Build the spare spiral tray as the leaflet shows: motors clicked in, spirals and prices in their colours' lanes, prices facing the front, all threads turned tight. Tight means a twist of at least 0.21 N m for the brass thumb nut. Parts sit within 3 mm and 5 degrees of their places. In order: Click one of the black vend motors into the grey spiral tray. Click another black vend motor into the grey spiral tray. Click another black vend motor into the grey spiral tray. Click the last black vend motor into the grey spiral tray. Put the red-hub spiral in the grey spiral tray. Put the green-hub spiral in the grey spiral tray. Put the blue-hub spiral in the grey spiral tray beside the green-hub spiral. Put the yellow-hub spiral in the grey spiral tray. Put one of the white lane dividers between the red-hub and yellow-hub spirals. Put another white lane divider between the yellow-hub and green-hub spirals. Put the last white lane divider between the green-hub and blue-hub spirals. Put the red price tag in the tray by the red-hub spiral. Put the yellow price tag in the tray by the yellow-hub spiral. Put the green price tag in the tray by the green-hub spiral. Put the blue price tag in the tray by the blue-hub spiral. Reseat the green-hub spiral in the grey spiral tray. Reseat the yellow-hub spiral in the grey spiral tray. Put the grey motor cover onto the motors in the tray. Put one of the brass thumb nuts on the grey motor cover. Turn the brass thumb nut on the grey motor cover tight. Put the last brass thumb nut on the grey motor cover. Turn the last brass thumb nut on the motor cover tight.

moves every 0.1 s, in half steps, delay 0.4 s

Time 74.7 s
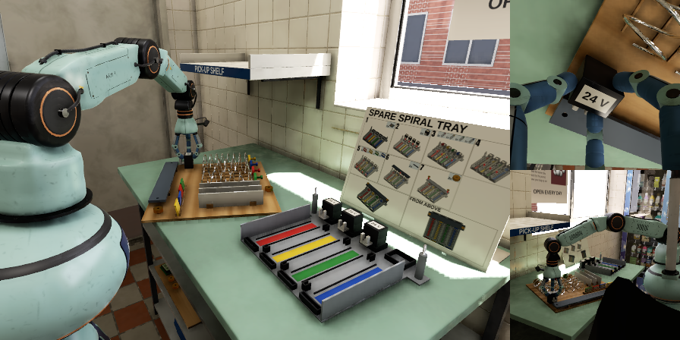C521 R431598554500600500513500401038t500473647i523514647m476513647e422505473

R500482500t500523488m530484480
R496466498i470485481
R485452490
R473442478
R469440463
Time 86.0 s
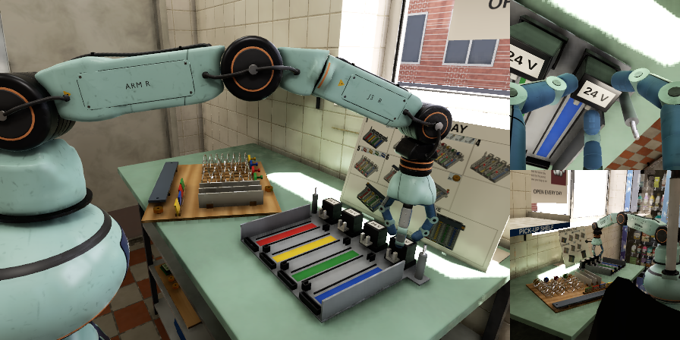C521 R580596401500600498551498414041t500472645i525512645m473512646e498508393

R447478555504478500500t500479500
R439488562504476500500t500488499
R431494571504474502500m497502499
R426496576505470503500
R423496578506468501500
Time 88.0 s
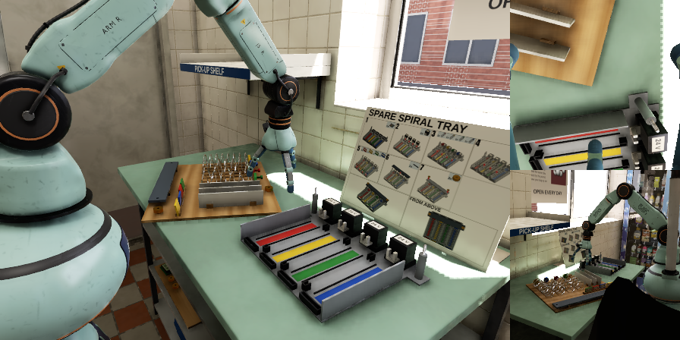C521 R513585469499599513599502489142t500418647i571541647m429541647e464462424

R422496580506470496500
R424496579507470495500
R423496578507470495500
R427496574506470496500
R434496568506474496500
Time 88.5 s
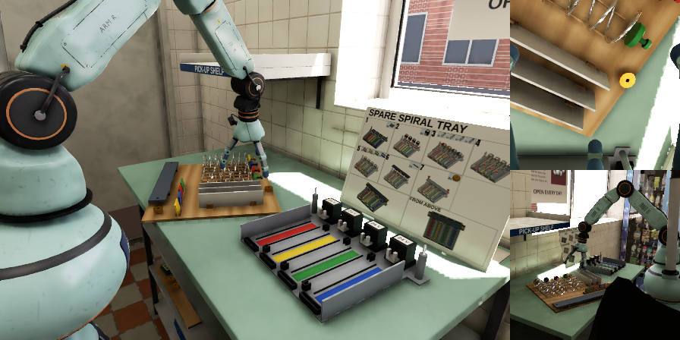C521 R494584488499599517599498515142t500418647i571541647m429541647e453460433

R441498567506476496500
R451500565504478495500
R462504566504478495500
R490514557504486497500
R517524544503494499500
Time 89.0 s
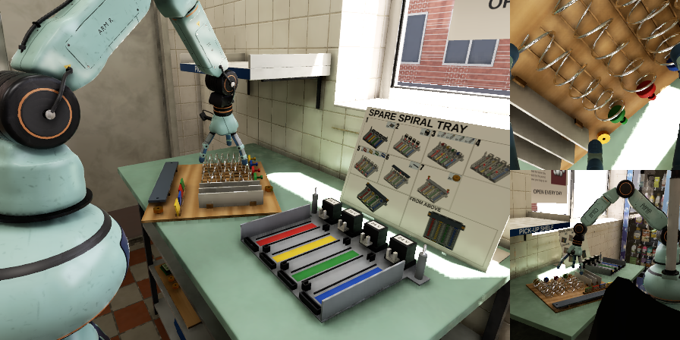C521 R471583511499598522590491543142t500418647i571541647m429541647e444461442

R520528527
R511524514
R502514505
hold
R500500500
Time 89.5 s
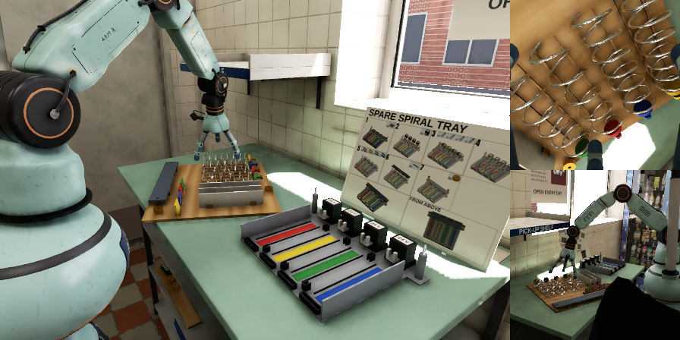C521 R465586527498597525582487556142t500418647i571541647m429541647e441468450

hold
hold
R501504503496498498500
R499508506494498499500
R499510506494500499500
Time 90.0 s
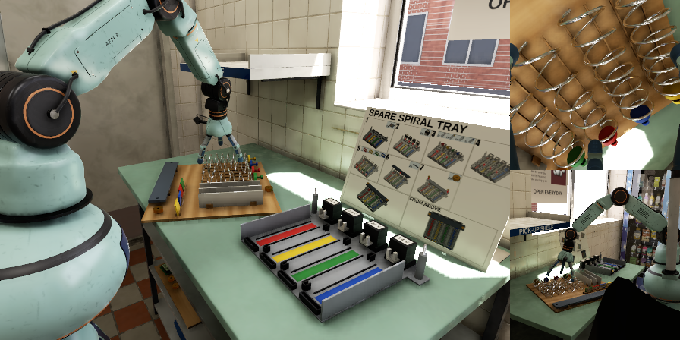C521 R466589529498597525582487556142t500418647i571541647m429541647e442472452

R500512504
R500512504498500499500
R500512504
R501510503497500501500
R499510502
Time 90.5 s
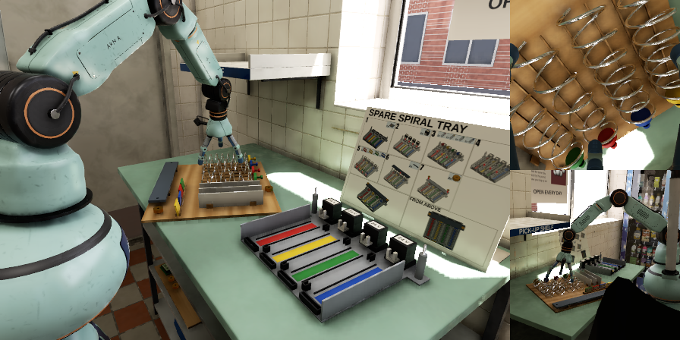C521 R466591530499598521581489557142t500418647i571541647m429541647e442474454

R499510502
R499512502
R501512503
R501510503
hold
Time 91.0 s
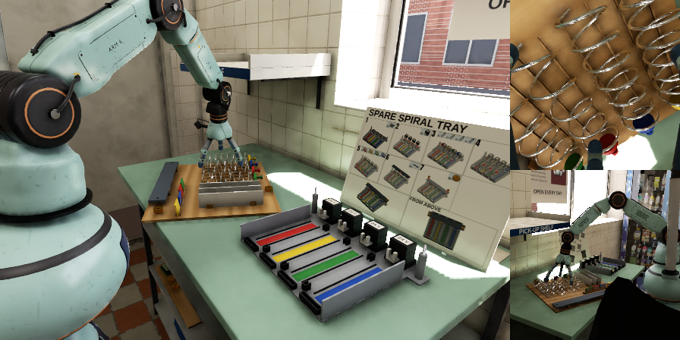C521 R466594530498598520581490557142t500418647i571541647m429541647e442477456

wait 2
Rt500496497m500500499
hold
Rt500497498m501499499
Rt500502500m503498500
Rm504498501
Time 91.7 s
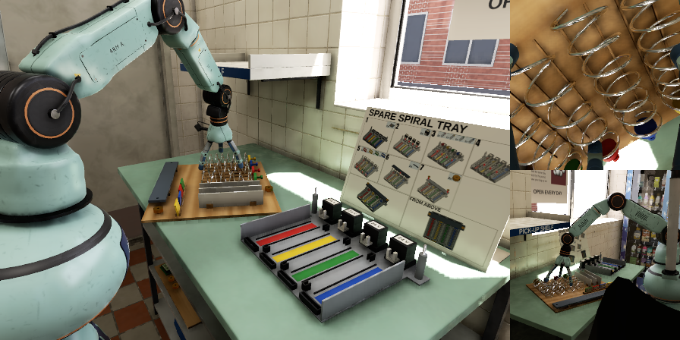C521 R466596531498598520581490557142t500418647i571541647m429541647e443479457

Rt500503501m505497501
Rt500503501m505497501
Rt500503501
Rm504498500
Rt500503500m504498500
Rm504498500
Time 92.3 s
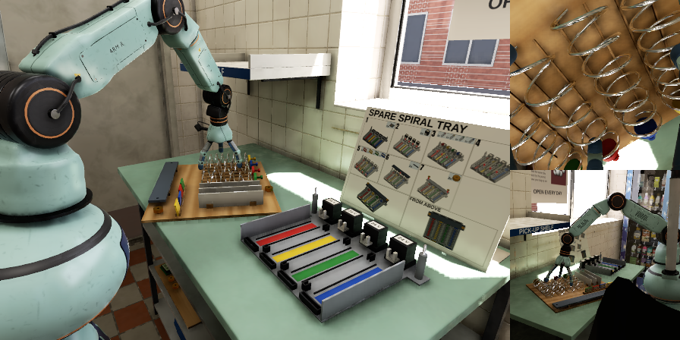C521 R466596531498598520581490557142t500417645i571541647m434538647e443479457

Rt500503500m504498500
Rt500504501m504497500
Rt500505501m504496500
Rt500505501m504495500
Rt500505501m505494500
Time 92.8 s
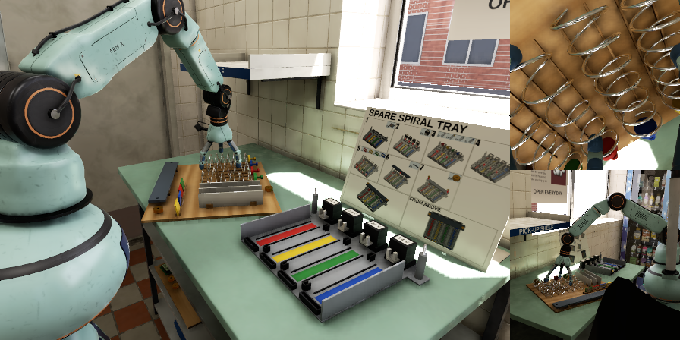C521 R466596531498598520581490557138t500421646i571541647m439535647e443479457

Rt500506501m506493501
Rt500507502m508491501
hold
R500498500
R498486499
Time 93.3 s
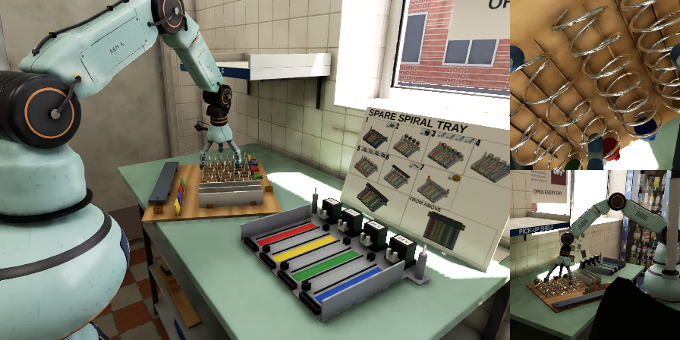C521 R466596531498598520581490557135t500423646i571541647m441535646e443479457

R496470498
R490456493
R481446484
R475442468500498500500
R479444452500496500500
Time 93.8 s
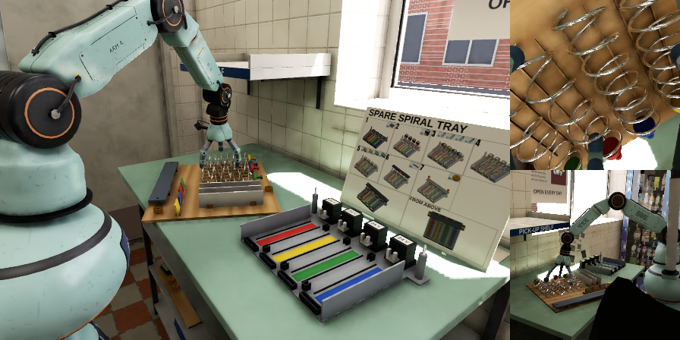C521 R466594531498598520581490557135t500423646i571541647m442534646e443478456

R497458432502492501500
R519474418504490502500
R539488414504490502500
R548494414503490504500
R550498413503490504500
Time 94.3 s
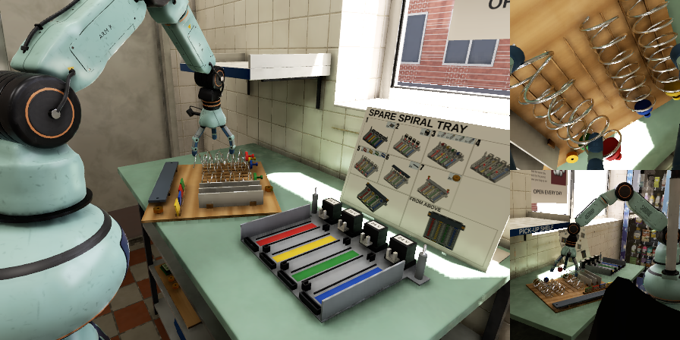C521 R462580522498598521580489559135t500423646i571541647m442534646e439465448

R554500411504488502500
R556500407504488502500
R556498407504488502500
R553500408504488500500
R552500410506488501500
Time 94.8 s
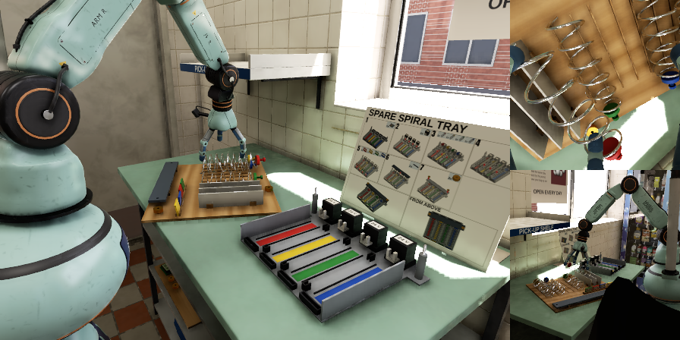C521 R473577499493597525574488566135t500423646i571541647m442534646e444455434

R552500410505488503500
R555500409504488502500
R555500409504488500500
R553500408504488500500
R553502408506490501500
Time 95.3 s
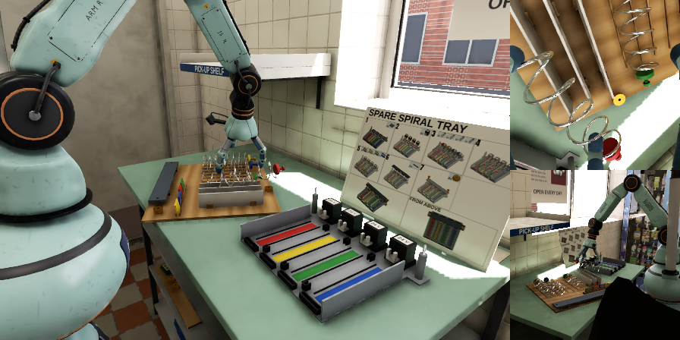C521 R486577477489595529567486572135t500423646i571541647m442534646e452451421

R553506412506490501500
R549516417504490502500
R545524424502490501500
R535534441503492499500
R524538458503496499500
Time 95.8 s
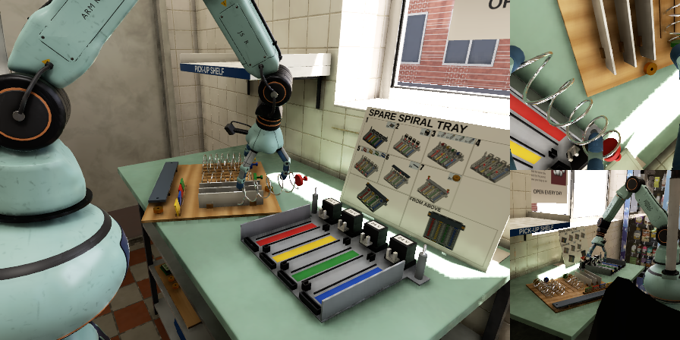C521 R502578450484593534559482579135t500423646i571541647m442534646e461452409

R513536477
R506528492
R501516498
hold
hold
